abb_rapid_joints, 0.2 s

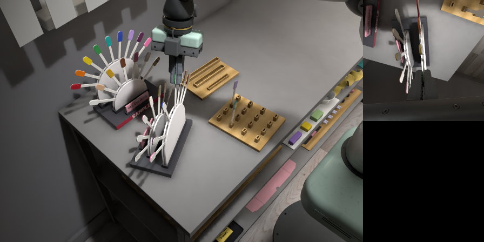R joints -49 23 -29 84 27 78 79, 482 299 232, -12 24 -96, -90 -45 0, 3. Torso joints 415. Camera 21 716 793, 48 -44 -76, -71 -70 -4
MoveAbsJ [-49.2,23.2,-29.5,84.4,27.1,77.9,78.7], vmax, fine, tool0;
g_MoveTo 2.8;
Set_torso [415.2];

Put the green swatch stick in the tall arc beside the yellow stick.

MoveAbsJ [-49.3,23.4,-29.3,85.0,27.2,77.1,78.6], vmax, fine, tool0;
g_MoveTo 0.0;
